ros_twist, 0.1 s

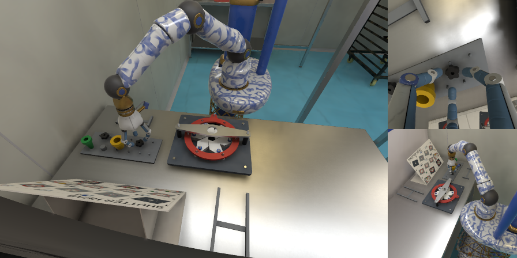R 494 -381 56, 0 1 -100, 78 62 0, 45, tips 0 -30 146, 26 15 146, -27 15 147. Base. Camera 920 -62 620, -67 -12 -73, -17 99 -1

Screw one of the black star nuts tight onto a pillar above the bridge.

twist: {linear: {x: 0.000, y: 0.000, z: -0.063}, angular: {x: 0.00, y: 0.00, z: 0.00}}
gripper: {position: 0.046}
thumb: {thumb_x: 0.000, thumb_y: 0.000, thumb_z: 0.000}
index: {index_x: 0.000, index_y: 0.000, index_z: 0.000}
middle: {middle_x: 0.000, middle_y: 0.000, middle_z: 0.000}
cmd_vel: {linear: {x: 0.000, y: 0.000}, angular: {z: 0.00}}
